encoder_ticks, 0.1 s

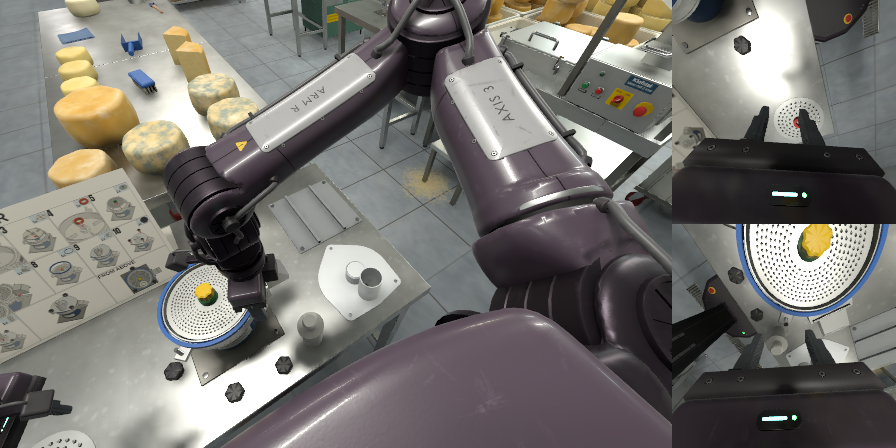R joints 109 21 -112 117 -69 9 -64, 379 -46 207, 0 0 -100, 93 -37 0, 60. L joints 120 69 -132 126 -73 0 -153, 365 297 183, 0 0 -100, -90 43 0, 42. Torso joints 784. Base. Camera 118 -40 708, 51 -34 -79, -55 -84 0
3285,2289,773,3375,1266,2145,1317,60,3409,2839,545,3483,1220,2044,309,42,784,0,0,2048

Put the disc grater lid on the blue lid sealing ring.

3283,2410,724,3418,1273,2108,1411,76,3407,2840,543,3480,1223,2042,305,42,786,0,0,2048
